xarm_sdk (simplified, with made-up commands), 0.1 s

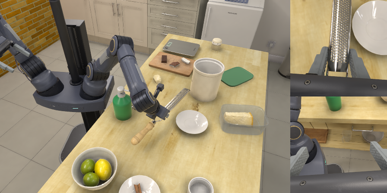R 305 -62 288, 2 79 -61, 99 -9 -7, 110. L 357 596 88, -52 33 -79, 55 84 -1, 36. Camera 1068 608 823, -74 -10 -67, -12 99 -1
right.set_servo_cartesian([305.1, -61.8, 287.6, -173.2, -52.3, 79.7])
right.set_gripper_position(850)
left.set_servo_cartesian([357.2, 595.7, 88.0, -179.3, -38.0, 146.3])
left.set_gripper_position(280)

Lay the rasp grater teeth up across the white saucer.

right.set_servo_cartesian([305.1, -61.9, 287.6, -173.3, -52.4, 79.8])
left.set_servo_cartesian([362.0, 607.9, 98.7, -179.1, -39.4, 137.3])
left.set_gripper_position(205)
